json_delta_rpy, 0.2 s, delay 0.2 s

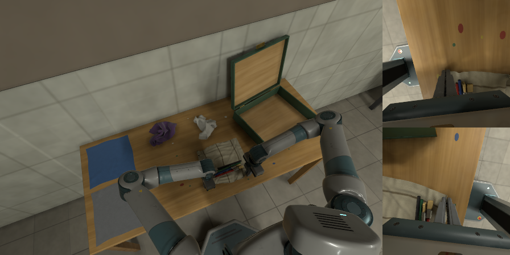R 420 -187 14, -1 0 -100, -100 0 1, 6. L 446 72 14, -2 0 -100, 100 0 -2, 2. Base. Camera 139 231 1168, 52 -16 -84, -36 -93 -4

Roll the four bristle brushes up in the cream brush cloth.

{"right": {"position": {"x": 9.5, "y": -2.4, "z": 8.6}, "rotation": {"roll": 0.1, "pitch": 6.6, "yaw": 0.0}}, "left": {"position": {"x": 5.5, "y": -2.4, "z": 6.5}, "rotation": {"roll": 0.3, "pitch": 6.6, "yaw": 0.0}, "grip": 0.02}}
